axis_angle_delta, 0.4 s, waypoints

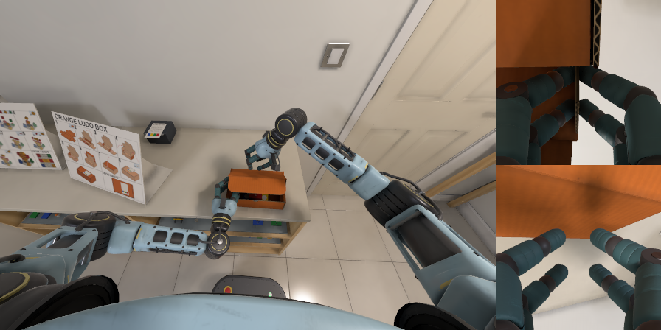R 514 7 969, 7 41 -91, -28 88 38, 20, tips 19 -18 131, 19 18 131, -19 18 131, -19 -18 131. L 456 100 911, 100 -2 -6, 2 100 3, 0, tips 19 5 130, 19 -7 130, -19 -7 130, -19 5 131. Base. Head 4 52. Camera 129 7 1447, 62 4 -79, 7 -100 0

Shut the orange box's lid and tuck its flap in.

right position: -0.9 0.2 -1.1; rotation: 0.57 -0.19 -0.80 0.4; thumb: 0.0 0.0 0.0; index: 0.0 0.1 0.0; middle: 0.0 -0.1 0.0; ring: 0.0 0.0 0.0
left position: 0.0 0.0 0.0; rotation: 0.92 -0.40 -0.05 0.4; thumb: -0.1 -1.7 -0.9; index: 0.0 2.9 -1.9; middle: 0.0 2.8 -1.9; ring: 0.0 -2.8 -1.8
base: 0.0 0.0 0.0
